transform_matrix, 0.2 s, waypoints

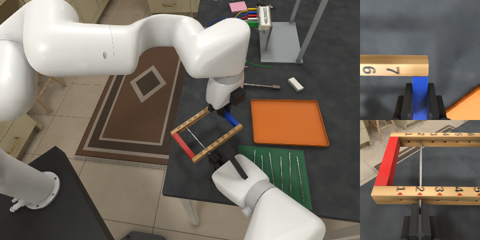R 531 -29 867, 6 89 -44, 100 -7 0, 2. L 662 70 889, 0 1 -100, 100 -8 0, 13. Camera 357 -184 1442, 27 48 -84, 76 -64 -12
right matrix: 0.027 0.998 0.063 0.531 0.444 -0.068 0.894 -0.029 0.896 0.004 -0.444 0.867; gripper: 0.002
left matrix: 0.078 0.997 0.001 0.662 0.997 -0.078 0.010 0.070 0.011 0.000 -1.000 0.889; gripper: 0.013

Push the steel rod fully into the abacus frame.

right matrix: 0.022 0.998 0.056 0.531 0.446 -0.060 0.893 -0.029 0.895 0.006 -0.446 0.867; gripper: 0.000
left matrix: 0.060 0.998 -0.002 0.660 0.998 -0.060 -0.001 0.065 -0.001 -0.002 -1.000 0.889; gripper: 0.000
